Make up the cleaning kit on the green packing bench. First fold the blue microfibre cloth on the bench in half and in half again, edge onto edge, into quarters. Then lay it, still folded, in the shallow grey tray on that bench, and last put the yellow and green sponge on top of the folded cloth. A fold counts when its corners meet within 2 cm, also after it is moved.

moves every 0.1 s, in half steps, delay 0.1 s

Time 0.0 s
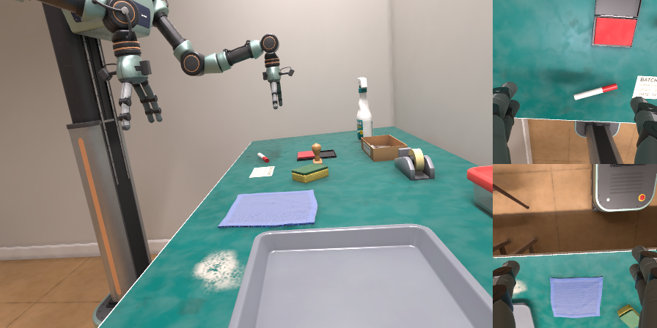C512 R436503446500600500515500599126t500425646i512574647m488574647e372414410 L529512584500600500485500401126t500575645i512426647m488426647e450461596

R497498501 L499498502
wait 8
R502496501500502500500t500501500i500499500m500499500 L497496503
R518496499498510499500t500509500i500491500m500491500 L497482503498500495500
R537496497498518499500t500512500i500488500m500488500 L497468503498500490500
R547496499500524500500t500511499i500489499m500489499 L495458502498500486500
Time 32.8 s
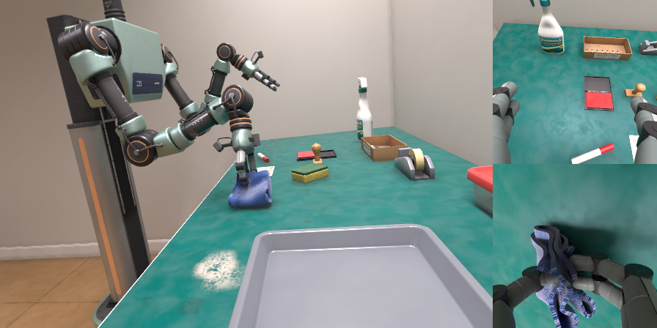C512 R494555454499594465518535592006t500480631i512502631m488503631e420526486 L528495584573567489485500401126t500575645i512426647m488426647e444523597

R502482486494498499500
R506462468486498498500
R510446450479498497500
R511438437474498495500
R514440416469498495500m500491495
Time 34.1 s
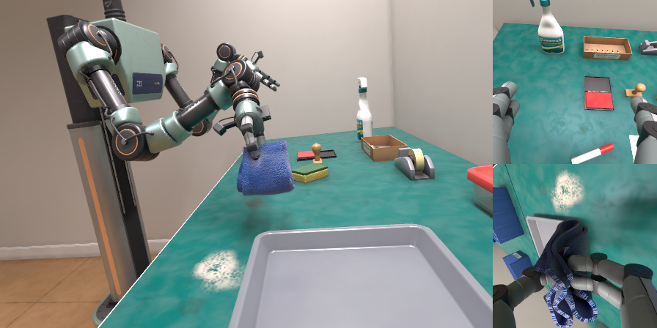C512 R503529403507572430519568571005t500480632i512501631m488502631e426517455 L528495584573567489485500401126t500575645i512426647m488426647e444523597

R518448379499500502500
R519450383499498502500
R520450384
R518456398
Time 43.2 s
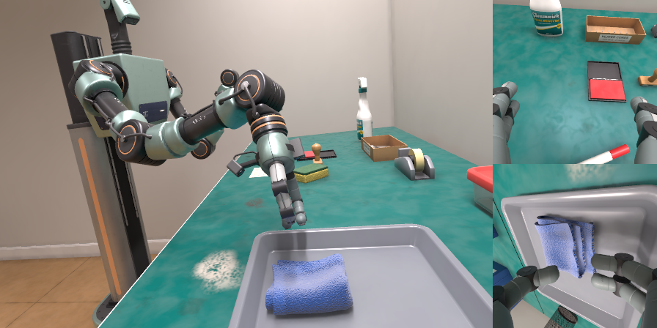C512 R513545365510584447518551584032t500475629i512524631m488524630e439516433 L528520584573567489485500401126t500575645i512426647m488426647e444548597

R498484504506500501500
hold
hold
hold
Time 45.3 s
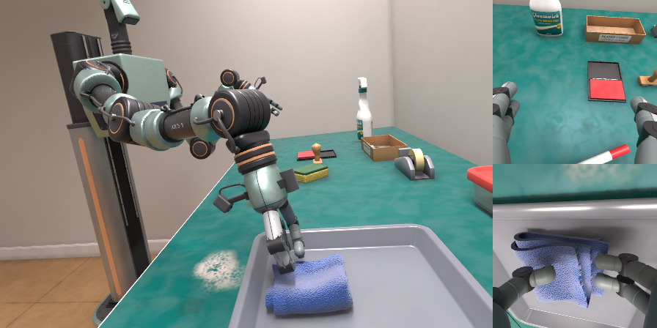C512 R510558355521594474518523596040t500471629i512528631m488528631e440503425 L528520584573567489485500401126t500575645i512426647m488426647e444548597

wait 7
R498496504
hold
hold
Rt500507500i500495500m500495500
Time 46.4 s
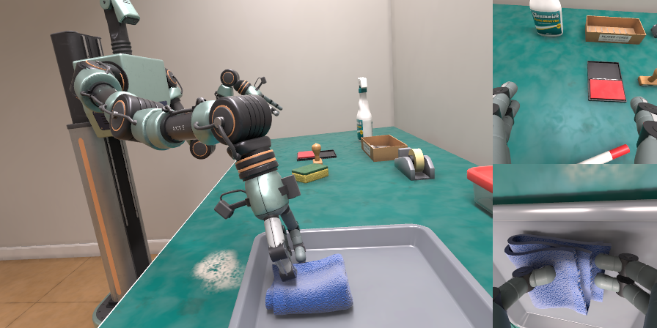C512 R510560355521594475517522596040t500471629i512528631m488528631e441502426 L528520584573567489485500401126t500575645i512426647m488426647e444548597

hold
Ri500495500m500495500
Ri500495500m500495500
Ri500495500m500495500
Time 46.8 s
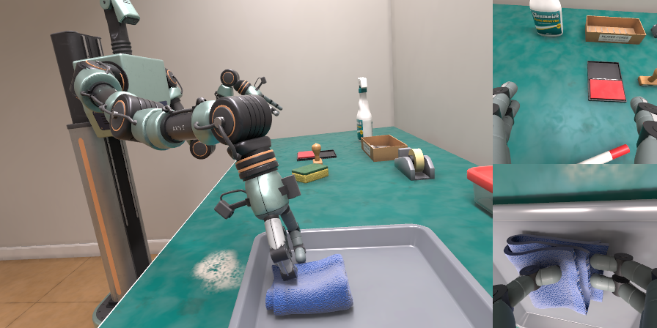C512 R510560355521594475517522596028t500478629i512523631m488523630e441502426 L528520584573567489485500401126t500575645i512426647m488426647e444548597

Rt500501500i500495500m500495500
Rt500502500i500495500m500495500
Rt500503500i500495500m500495500
Rt500504500i500495500m500495500
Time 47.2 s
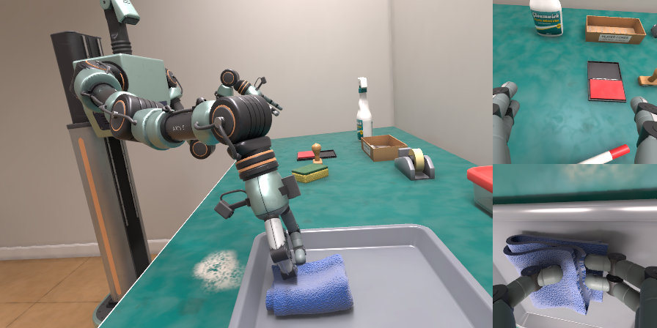C512 R510560355521594475517522596021t500479629i512517631m488517630e441502426 L528520584573567489485500401126t500575645i512426647m488426647e444548597

Rt500504500i500495500m500495500
Rt500504500i500495500m500495500
Rt500504500i500495500m500495500
Rt500504500i500495500m500495500
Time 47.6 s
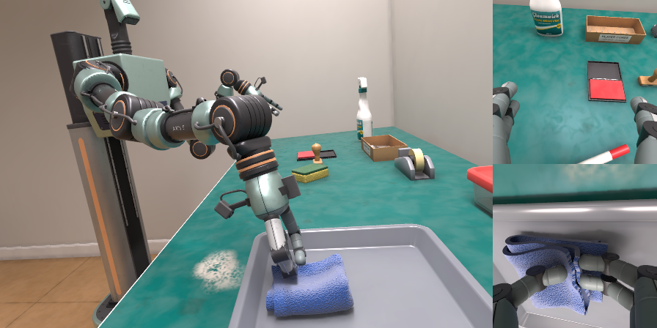C512 R510560355521594475517522596010t500484630i512511631m488511631e441502426 L528520584573567489485500401126t500575645i512426647m488426647e444548597

Rt500504500i500495500m500495500
Rt500505500i500495500m500495500
Rt500505500i500495500m500495500
Rt500505500i500494500m500495500
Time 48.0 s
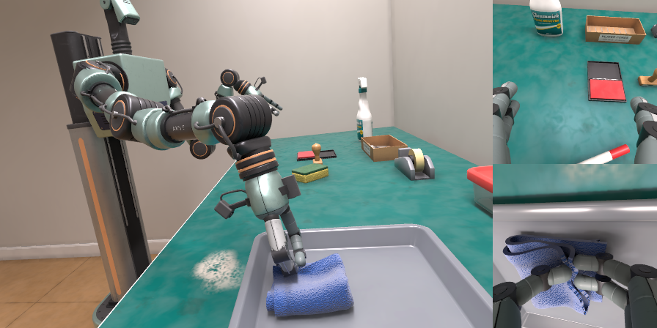C512 R510560355521594475517522596000t500489630i512506631m488506631e441502426 L528520584573567489485500401126t500575645i512426647m488426647e444548597

Rt500503499i500494499m500495500
Rt500504497i500496497m500497498
Rt500508494i500494495m500495496
Rt500510493i500492494m500493495
Ri500492495
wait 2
R497492505499502502500
R498488510
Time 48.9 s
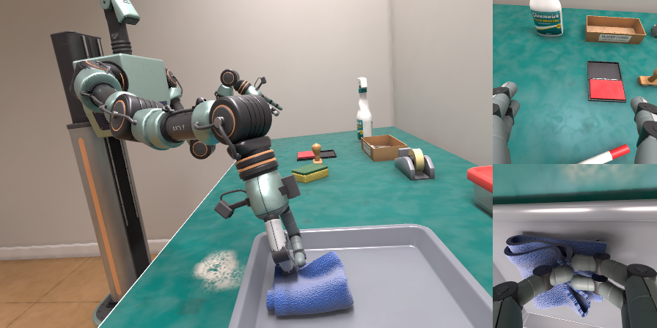C512 R510560355521594475517522596000t500490630i512504631m488503631e441502426 L528520584573567489485500401126t500575645i512426647m488426647e444548597

R500488515497502503500
R501492518
R501496518497500503500
R501496516497500503500
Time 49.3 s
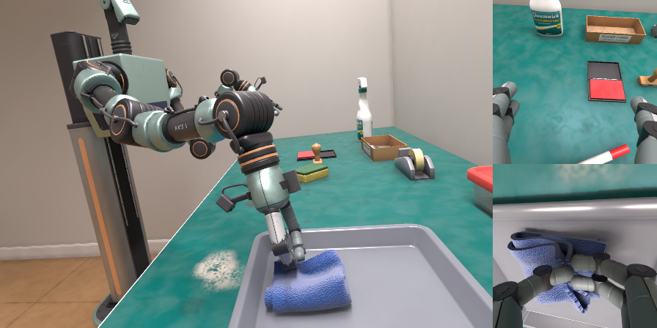C512 R511559358519594473518524595000t500490630i512504631m488503631e440505426 L528520584573567489485500401126t500575645i512426647m488426647e444548597

R501496518
R501494516499502502500
R499496511499500502500
hold
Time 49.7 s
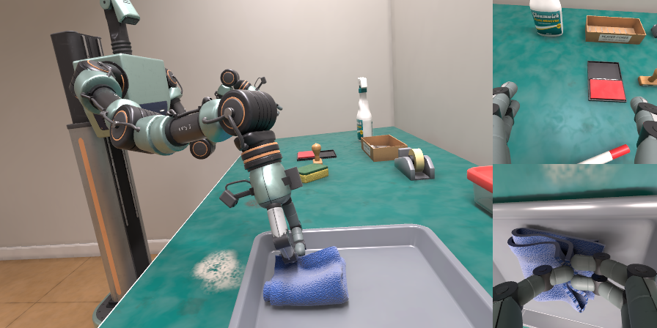C512 R511558360517594471518526595000t500490630i512504631m488503631e439508427 L528520584573567489485500401126t500575645i512426647m488426647e444548597

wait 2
Rt500509495i500493496m500495497
Rt500500503i500504504m500505505
Rt500478513i500527514m500529515
Rt500460514i500541513m500542514
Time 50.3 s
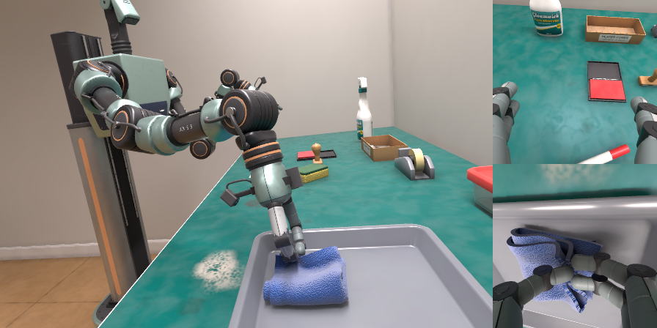C512 R511558361517594471518526595000t500490631i512505632m488504632e439508428 L528520584573567489485500401126t500575645i512426647m488426647e444548597

Rt500463509i500536508m500537508
R497498503i500532503m500526502
Rt500483500m500516501
Rt500494500i500515502m500508501
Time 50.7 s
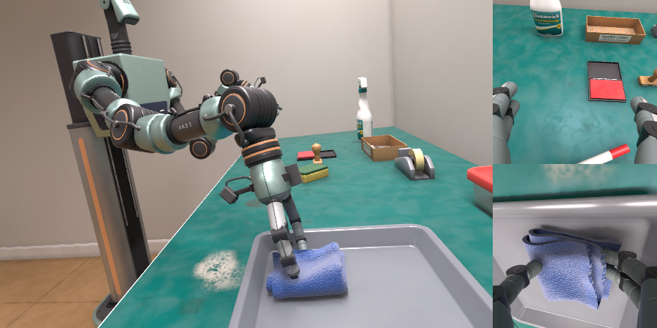C512 R511557361517594471518526595074t500451646i512538645m488544646e439507427 L528519584573567489485500401126t500575645i512426647m488426647e444548597

Rt500499500i500500499m500497500
Rt500504500i500511501m500501500
R498510504t500503500i500513501
R499500511i500516501m500504500
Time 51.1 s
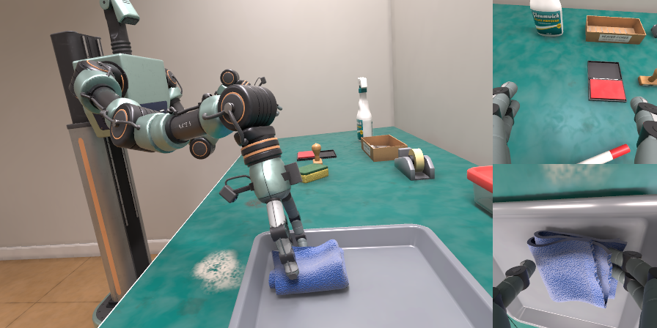C512 R511557361517594472518525595083t500445646i512542645m488549647e440507427 L528520584573567489485500401126t500575645i512426647m488426647e444548597

R502492521i500517501
R503480517i500516500
R503466503i500512499
R501458489m500499500
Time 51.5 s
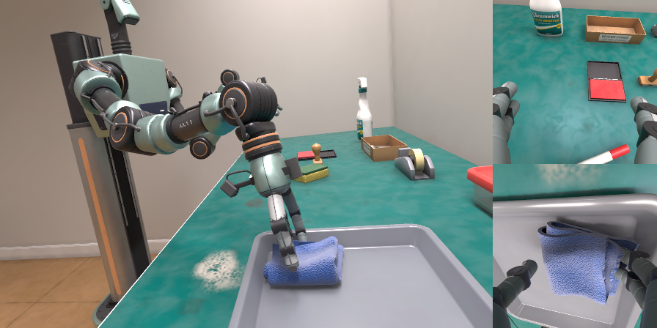C512 R512555363517594472518525595090t500447646i512556647m488553647e439509428 L528520584573567489485500401126t500575645i512426647m488426647e444548597

R498458479i500499500
R496466474i500493500
R496474474i500492500
R497482483i500494500
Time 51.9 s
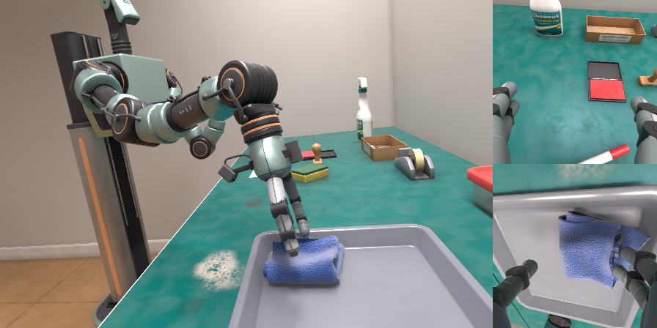C512 R512548360517594471518526595091t500447646i512558646m488552647e441503427 L528519584573567489485500401126t500575645i512426647m488426647e444548597

hold
hold
hold
R488496488496502500500
R479494473491502500500
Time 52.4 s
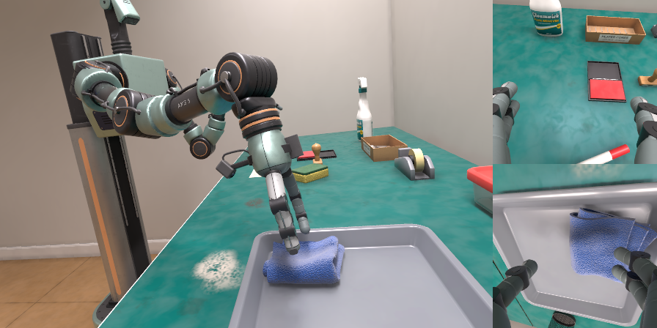C512 R512546357517594471518526595088t500447646i512553646m488552647e442500426 L528520584573567489485500401126t500575645i512426647m488426647e444548597

R474492461487502500500
R474494461487500500500
R476502465489500499500
R481512474492500498500
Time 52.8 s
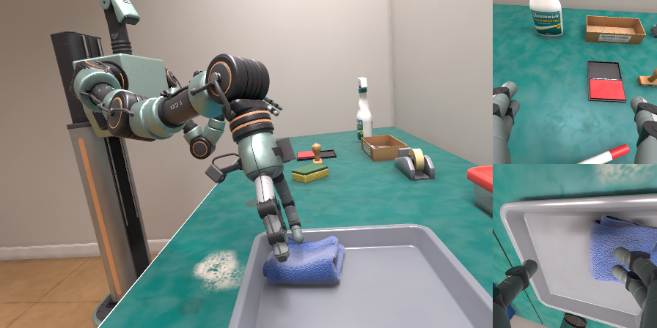C512 R508545350516592464519533593088t500447646i512553646m488552647e440500424 L528520584573567489485500401126t500575645i512426647m488426647e444548597

R489520486
R495518497
R499510506
R503502512
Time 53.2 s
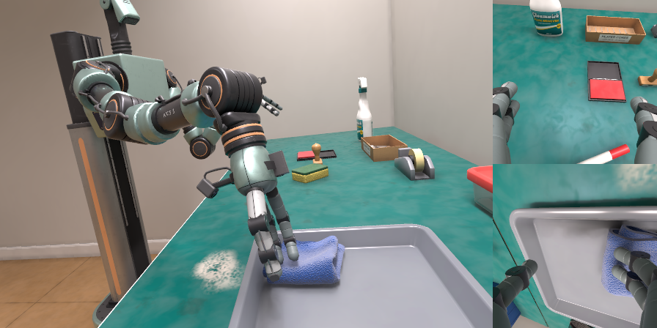C512 R505549346516591461519536591088t500447646i512553646m488552647e438501423 L528520584573567489485500401126t500575645i512426647m488426647e444548597

R504500515502500501500
R503500517
R503498517
R504498515
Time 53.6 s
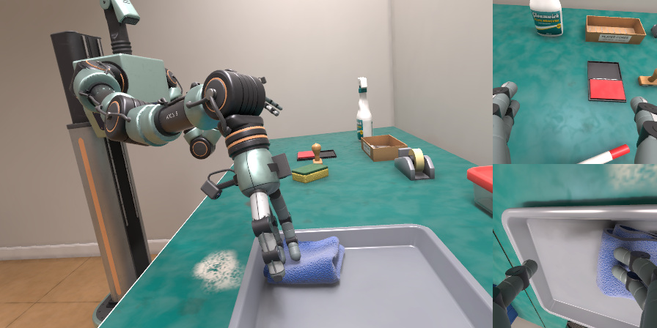C512 R506550348516591462519535592088t500447646i512553646m488552647e438503424 L528520584573567489485500401126t500575645i512426647m488426647e444548597

R504498515502500501500
R504498515
hold
hold
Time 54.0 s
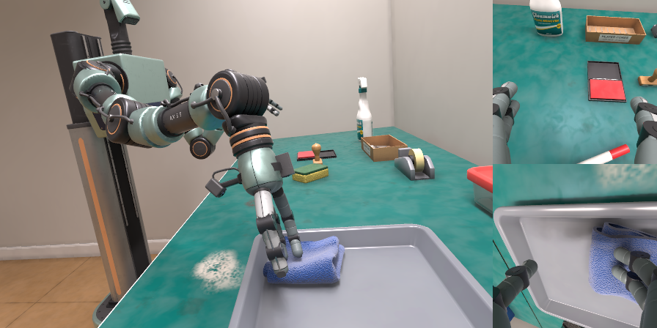C512 R508550351516591463518535592088t500447646i512553646m488552647e439504425 L528520584573567489485500401126t500575645i512426647m488426647e444548597

hold
R499474506502500501500
R500454515506500501500
R504462544516500503500
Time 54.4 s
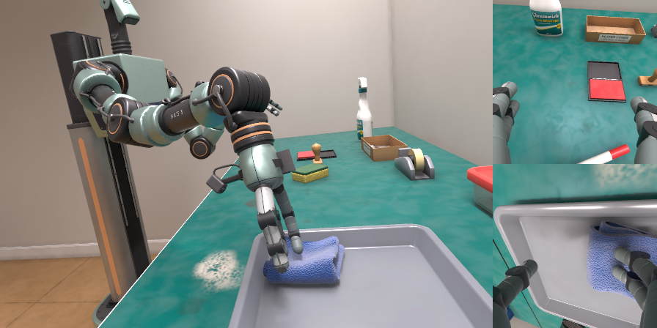C512 R508548351515592463518534592088t500447646i512553646m488552647e439503425 L528520584573567489485500401126t500575645i512426647m488426647e444548597

R507492571526500505500
R510512584530498507500
R509514581530498507500
R507512567525500507500
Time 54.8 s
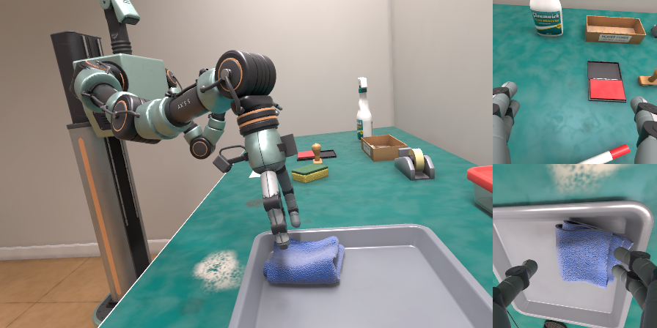C512 R510547365512597480517518597088t500447646i512553646m488552647e441502426 L528520584573567489485500401126t500575645i512426647m488426647e444548597

R503508550520500505500
R502504529
R499500513504500500500
hold
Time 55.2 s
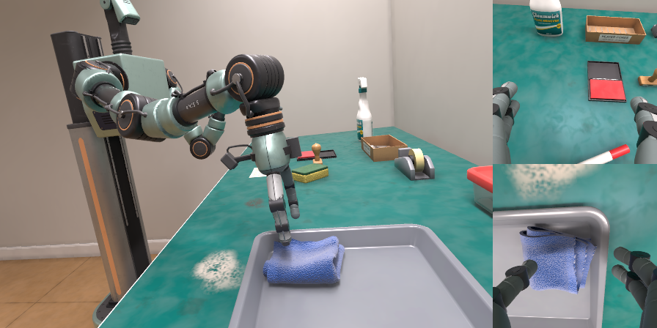C512 R511549374509599491516507598088t500447646i512553646m488552647e443502428 L528520584573567489485500401126t500575645i512426647m488426647e444548597

hold
hold
Rt500497501i500503501m500503501
Rt500490501i500507501m500511501
Rt500483501i500516501m500516501
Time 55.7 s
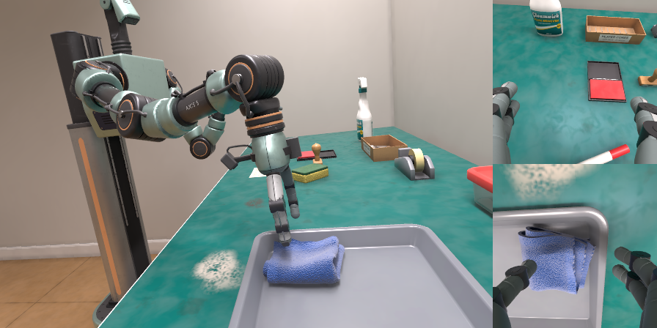C512 R511549374510599492516507598093t500445646i512555647m488554647e444502428 L528520584573567489485500401126t500575645i512426647m488426647e444548597

Rt500483500i500517500m500514500
Rt500489498
Rt500495499i500505499m500506499
hold
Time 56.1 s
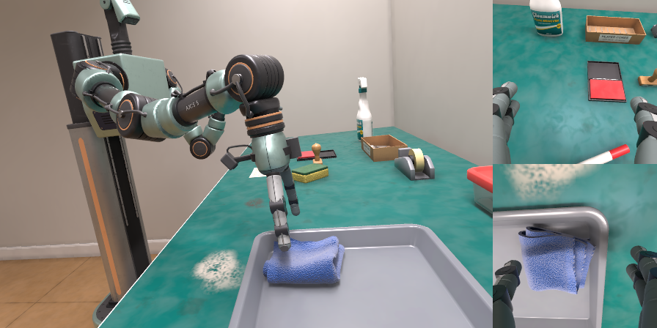C512 R511549374510599492516507598126t500427646i512573647m488570647e444502428 L528520584573567489485500401126t500575645i512426647m488426647e444548597

hold
R498508504i500501500
R497520505
R497528505
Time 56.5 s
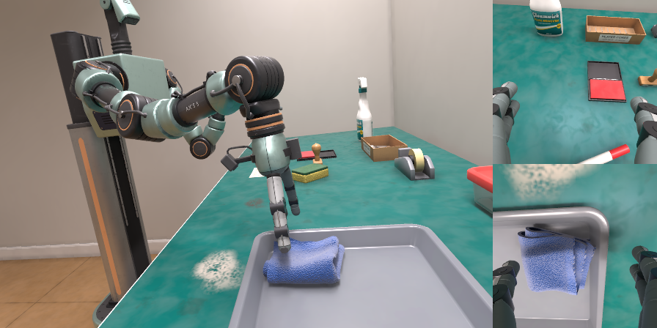C512 R511550374509599492516507598126t500425646i512574647m488574647e443502428 L528520584573567489485500401126t500575645i512426647m488426647e444548597

R497526505499498502500
R497522505
R499516506
R500508509
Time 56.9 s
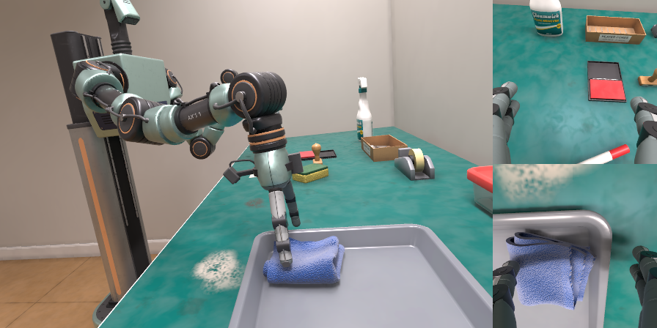C512 R511556374509599491515507599126t500425646i512574647m488574647e443504429 L528520584573567489485500401126t500575645i512426647m488426647e444548597

R503502512
R504498515
R503498517
R504496515
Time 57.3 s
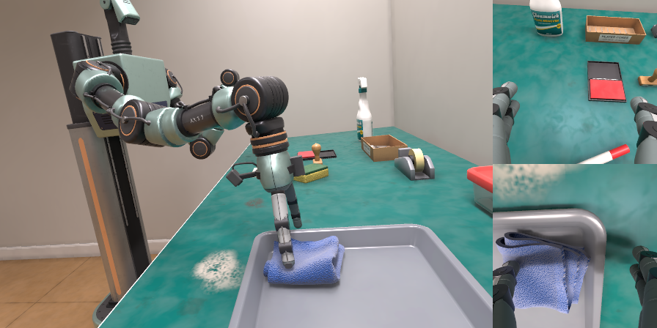C512 R512557377509599491515507599126t500425646i512574647m488574647e443505430 L528520584573567489485500401126t500575645i512426647m488426647e444548597

R502496514
R502496514
R502498514
hold
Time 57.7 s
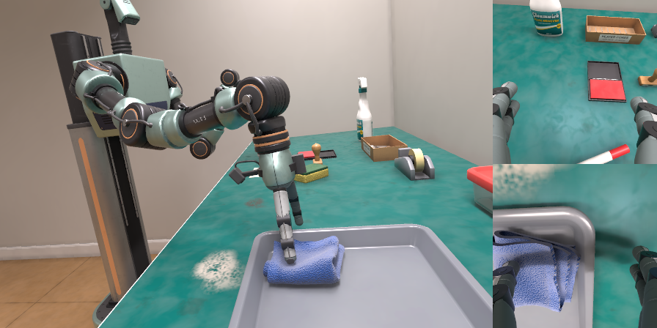C512 R513557379509599491515507599126t500425646i512574647m488574647e443507430 L528520584573567489485500401126t500575645i512426647m488426647e444548597

hold
hold
R499478502
R497462501500498500500
R489454495500490500500
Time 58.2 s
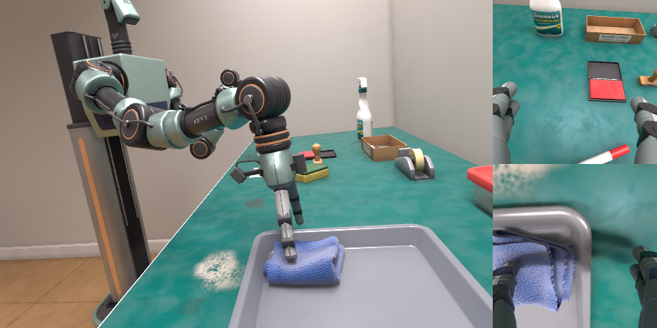C512 R513556380509599492515507599126t500425646i512574647m488574647e444507431 L528520584573567489485500401126t500575645i512426647m488426647e444548597

R479460488501480503500
R472474480500472504500
R468488479499468506500
R466498478499466506500
